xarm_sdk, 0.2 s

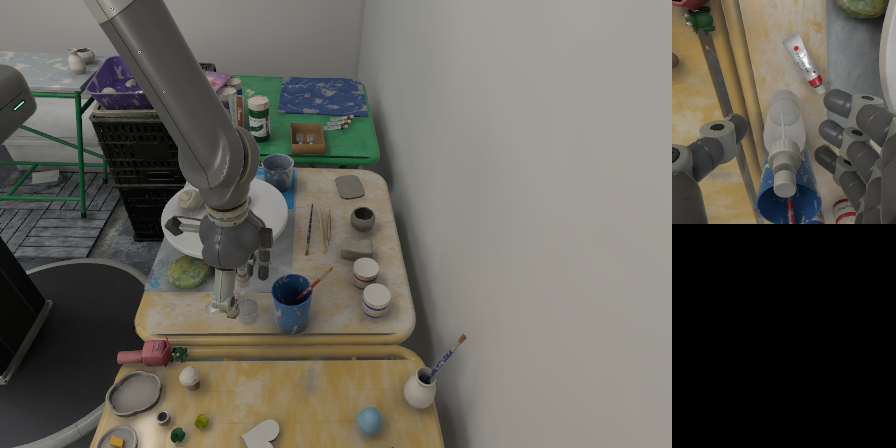R 566 -142 670, 0 0 -100, 18 98 0, 66, tips 0 -45 176, 30 43 178, 0 43 178, -30 43 178. Camera 685 -603 1254, 7 73 -68, 100 -4 6
arm.set_servo_cartesian([566.3, -142.1, 669.9, 179.9, -0.2, 169.9])
arm.set_gripper_position(366)
arm.move_thumb(0.0, -45.4, 176.1)
arm.move_index(30.3, 43.5, 178.0)
arm.move_middle(0.0, 43.4, 178.4)
arm.move_ring(-30.3, 43.1, 178.3)

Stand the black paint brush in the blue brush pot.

arm.set_servo_cartesian([566.6, -141.2, 656.8, 179.9, -0.1, 169.9])
arm.set_gripper_position(368)
arm.move_thumb(0.0, -44.9, 176.0)
arm.move_index(30.3, 43.6, 177.6)
arm.move_middle(0.0, 43.7, 178.5)
arm.move_ring(-30.3, 43.2, 178.0)
